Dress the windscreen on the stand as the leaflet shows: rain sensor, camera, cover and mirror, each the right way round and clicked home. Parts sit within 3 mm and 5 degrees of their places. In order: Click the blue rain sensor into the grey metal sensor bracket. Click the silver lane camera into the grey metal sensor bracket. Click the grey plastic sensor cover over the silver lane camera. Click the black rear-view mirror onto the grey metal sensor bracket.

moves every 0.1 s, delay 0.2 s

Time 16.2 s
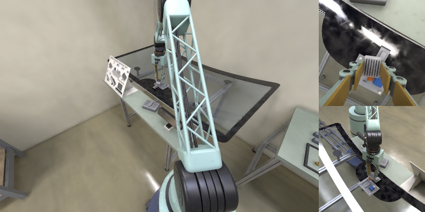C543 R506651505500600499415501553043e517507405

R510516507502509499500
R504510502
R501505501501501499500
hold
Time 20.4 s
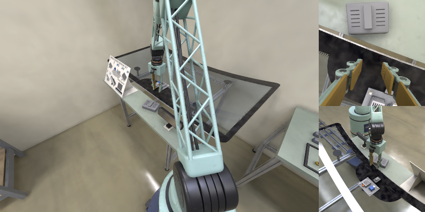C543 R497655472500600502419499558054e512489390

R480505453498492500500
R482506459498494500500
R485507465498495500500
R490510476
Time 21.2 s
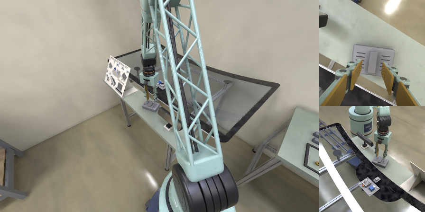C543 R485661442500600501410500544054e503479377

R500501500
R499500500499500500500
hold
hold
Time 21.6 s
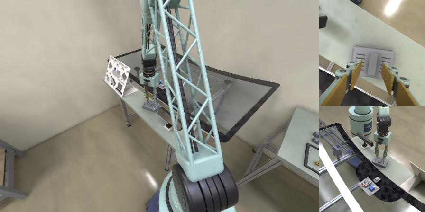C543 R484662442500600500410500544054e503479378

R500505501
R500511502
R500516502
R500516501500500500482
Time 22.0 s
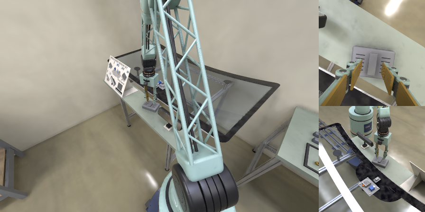C543 R484663443500600500410500544054e502480379

R500514501
R500511501
R500506500
hold
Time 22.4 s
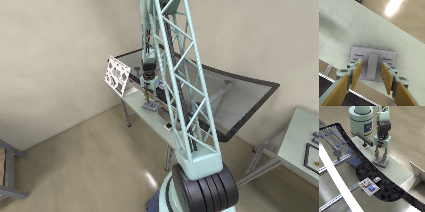C543 R484669443500600499410500544045e501484383

hold
R500500500500500500476
hold
hold
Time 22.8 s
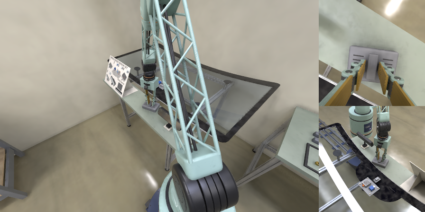C543 R484670443500600500410500544033e501485384

hold
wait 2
R500493500
R501483500500501500500
R504467501500503500500
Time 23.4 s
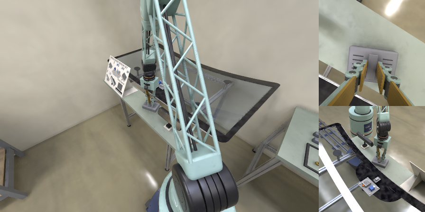C543 R484670443500600500410500544025e501485384

R507457505500506500500
R512452514500508500500
R517455525499509500500
R521465536498510500500
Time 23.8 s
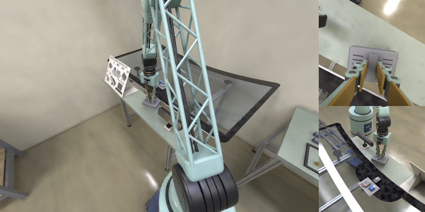C543 R486658444500600501412500548025e504478377

R523474543499510500500
R524485549500511499500
R524491552501511499500
R521497554502510499500
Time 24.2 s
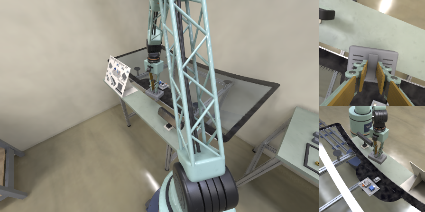C543 R494642457499600499420500560025e511475375

R519500555502509499500
R516503556502508499500
R514506557502506500500
R512509557503503500500
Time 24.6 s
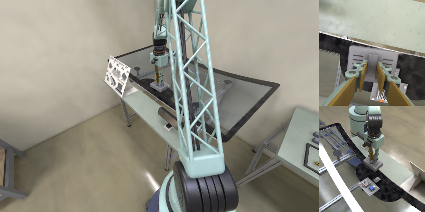C543 R503639479499600498430501571025e516485387

R511512555
R509516548
R506518539
R502518527
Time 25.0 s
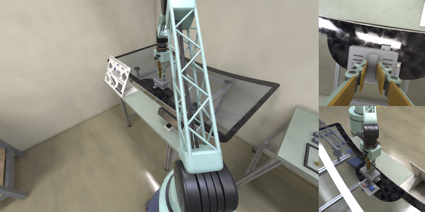C543 R509642503499600497434502575025e519501402

R499517518
R498513509
R498508503
hold
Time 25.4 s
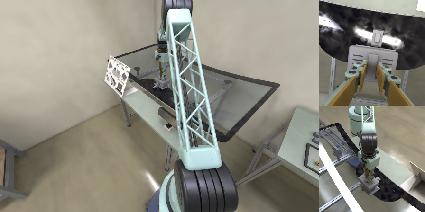C543 R510649515499600498434501575025e520514410

hold
hold
hold
R500506501
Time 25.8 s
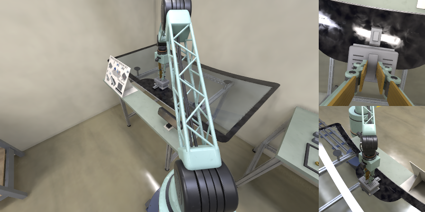C543 R510651516500600500434500575025e520514410

R500512501
R500513501
R500509500
R500507499
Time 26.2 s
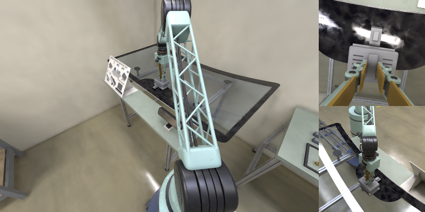C543 R510653516500600500434500575025e520516411

R500508499
R500508500
R500509500
R500509500
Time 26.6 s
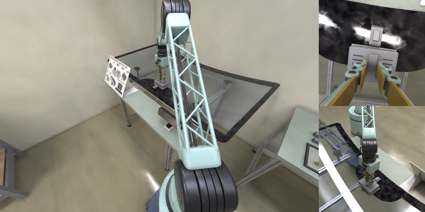C543 R510657516500600500434500575025e519517412

R500508500
hold
hold
R500503500
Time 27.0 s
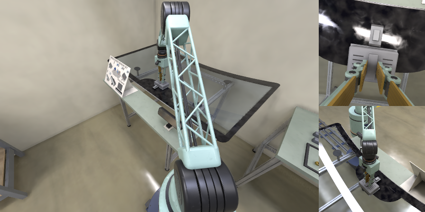C543 R510659517500600500434500575025e519519413

R500498500
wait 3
R500499500500500500521
R500500500
hold
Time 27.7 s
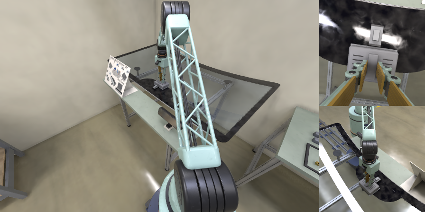C543 R510659516500600500434500575025e519518413

hold
hold
hold
hold
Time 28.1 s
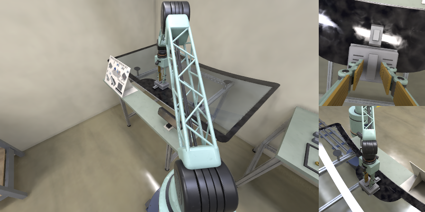C543 R510659516500600500434500575046e519518413

hold
R500493500
R500484498500499500500
R501471489499495501500
R503465477498490502510
R506468462498486503500
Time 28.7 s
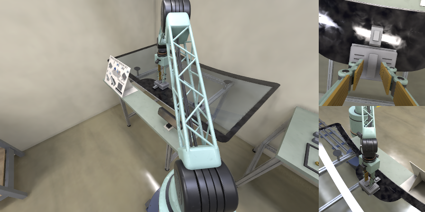C543 R510654516500600500433500574046e519517412

R508476452497483503500
R508483446497482503500
R508488445496481504500
R509491443496479505500
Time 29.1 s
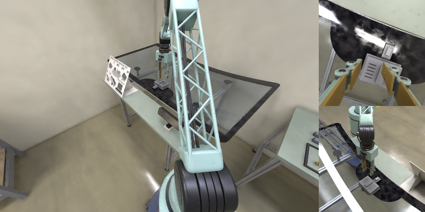C543 R512642499496600498418498558056e522500401

R509494444495478505500
R508495443495478505500
R508497444496477505500
R509499443496477506500
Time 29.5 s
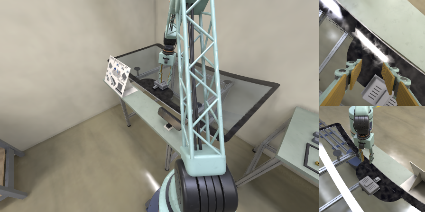C543 R515639475491599495405493530056e526485387

R509500443496477507500
R509500444497477507500
R509500444497477507500
R508500443498478507500
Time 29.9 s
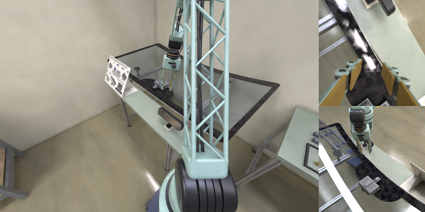C543 R518638451485598489401485497056e531474376

R508502443498478507500
R508501443498479507500
R509502444498480507500
R509503443498482506500
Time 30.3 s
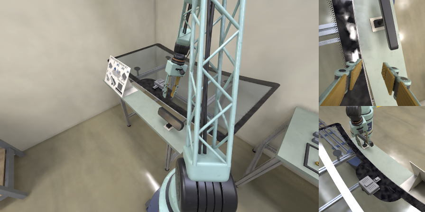C543 R522638427480597485409476465056e535467366

R508504445499484506500
R507505451499487505500
R506506458498490503500
R505507468498493502500
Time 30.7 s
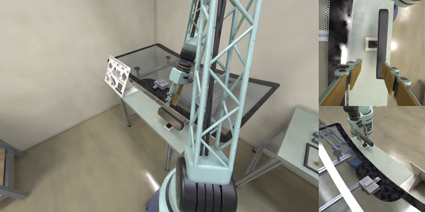C543 R525640404475595481423469444056e539461357

R503508478
R502507488
R500505495
hold
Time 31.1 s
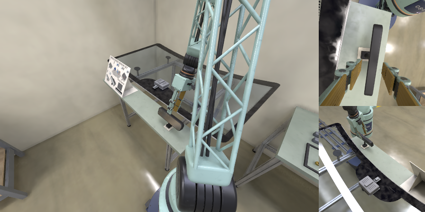C543 R526643392474594479429466438056e542459354

R501501500
hold
hold
R497507498
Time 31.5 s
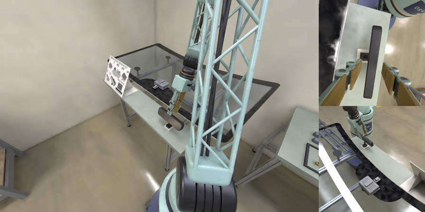C543 R527644391474594478429466438056e542460355

R494515496
R493523495
R493524494500500500482
R494522495
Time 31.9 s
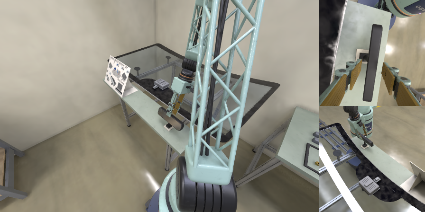C543 R525648390474594477429466438056e541461357

R495516496
R498508497
R499502499
hold
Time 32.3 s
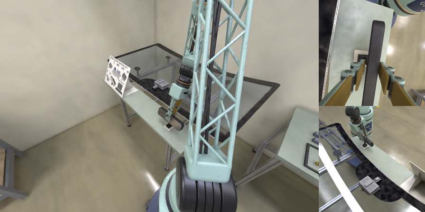C543 R523656388474594477429465439038e541466365

R500500500501500500476
hold
R500500500500500500500
hold
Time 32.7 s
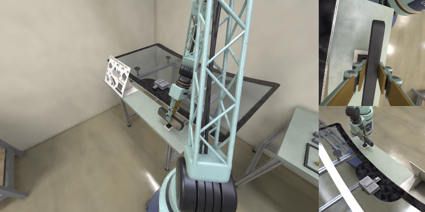C543 R523656388474594478429466438028e540467365

hold
hold
R500493500
R500483501
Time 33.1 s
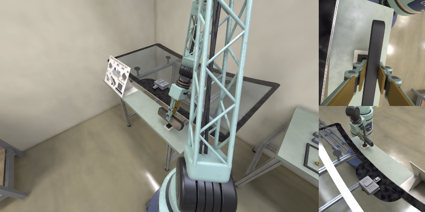C543 R522657388474594477429466438027e540467366

R499469505
R497460513
R493461527
R490469540
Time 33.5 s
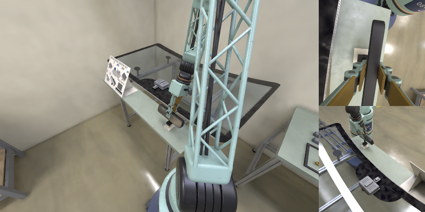C543 R522647389474594478429467438027e540462359

R488479548
R487484551
R486489553
R486492554
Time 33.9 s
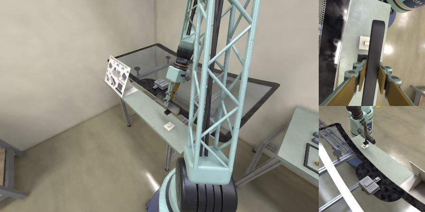C543 R518635406475594476429466438027e536460355

R486495554
R486496554
R486498554
R486500554
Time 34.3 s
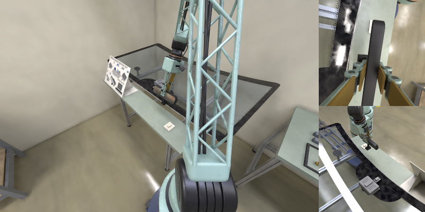C543 R513631429475594476429465438027e533466366

R486501554
R487501554
R487501554
R486502554
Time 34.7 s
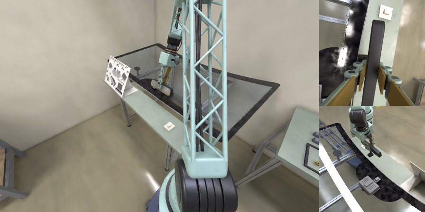C543 R507631452475594476429465439027e530477379

R485503554
R486504554
R486505554
R487506553
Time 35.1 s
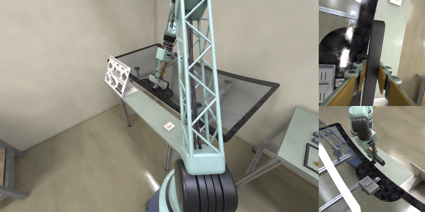C543 R502631475475594476429465438027e527490392

R488507548
R489508540
R492509529
R495509520
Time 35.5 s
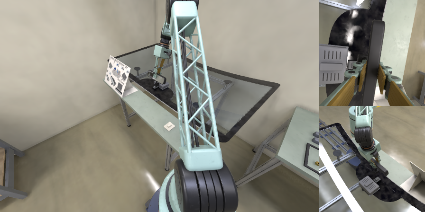C543 R497634496475594475429465439027e524507406

R497508511
R499505504
hold
R500500500
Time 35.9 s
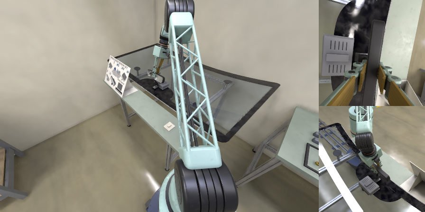C543 R495637503474594477429465438027e523516412

hold
hold
R500504500
R501508501
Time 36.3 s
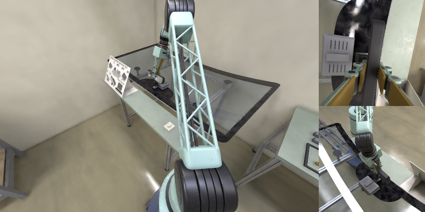C543 R495638503474594478429466438027e523516412

R501510501
R500508500
R500509500
R500510500
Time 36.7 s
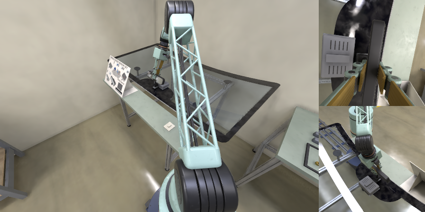C543 R495641503474594477429466438027e523518413

R500510500
R500508500
hold
hold
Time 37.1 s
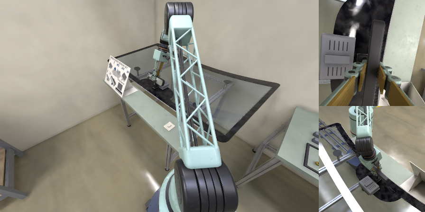C543 R495644504474594478429466438027e523519414

R500502500
R500497500
hold
hold
hold
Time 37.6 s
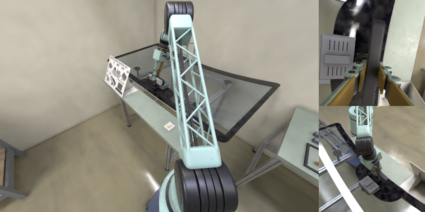C543 R495644503474594478429466438027e523519413

R500499500500500500527
R500500500
hold
hold
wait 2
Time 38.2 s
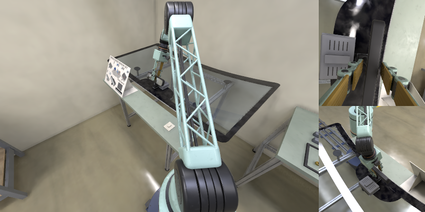C543 R495644503474594478429466438054e523519413

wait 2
R502493501
R504485503
R509471505
R514462505
R521456501
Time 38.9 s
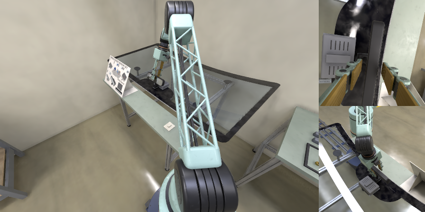C543 R496641504474594478429466438054e524518413

R525458495
R527466489
R526475485
R519485487
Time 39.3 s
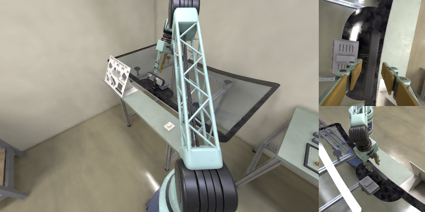C543 R504624504474594479429467438054e528511409

R513492491
R505498495
hold
R500501500
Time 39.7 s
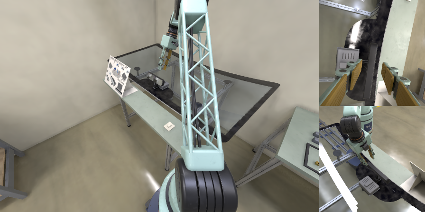C543 R512616499474594479429466438054e533503404

hold
hold
hold
hold
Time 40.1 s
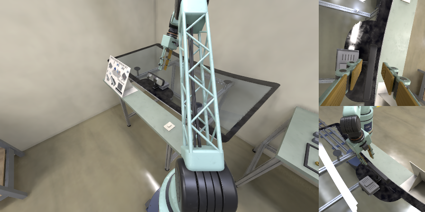C543 R512616498474594478429466438054e533503404

hold
hold
hold
hold
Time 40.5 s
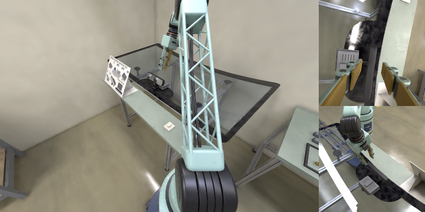C543 R512616498474594478429466438054e533504404

hold
hold
hold
hold
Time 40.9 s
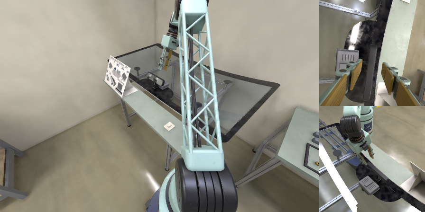C543 R512616498474594478429466438054e533504404

done
